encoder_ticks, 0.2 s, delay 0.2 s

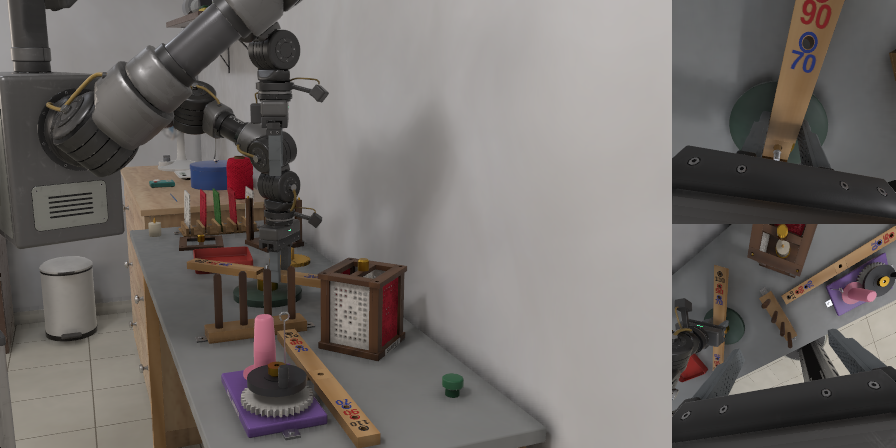R joints 138 31 -114 125 -69 34 -144, 417 -212 348, 0 0 -100, -56 -83 0, 110. L joints 93 -8 -117 69 -65 12 107, 549 -12 58, 0 0 -100, -88 -48 0, 35. Torso joints 764. Base. Camera -291 -1338 541, 59 78 -23, 80 -60 0
3618,2402,752,3472,1268,2438,412,110,3102,1961,715,2833,1312,2181,3267,35,764,0,0,2048

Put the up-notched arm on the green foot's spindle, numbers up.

3618,2402,752,3472,1268,2438,411,110,3102,1960,715,2832,1311,2183,3266,50,764,0,0,2048
